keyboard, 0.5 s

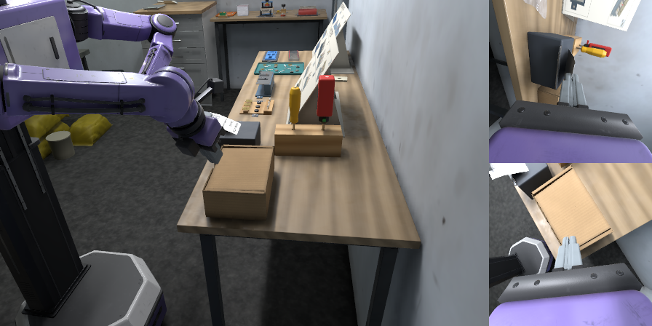R -81 375 675, 26 84 48, 86 2 -50, 1. L -128 419 986, 96 24 -16, 24 -97 -4, 0. Base. Camera 530, -2 51 86, 100 5 0

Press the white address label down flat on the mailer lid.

R> d57 f3 s7 k1 q1 z5 L> d17 r45 s78 i3 q3 j1 z2
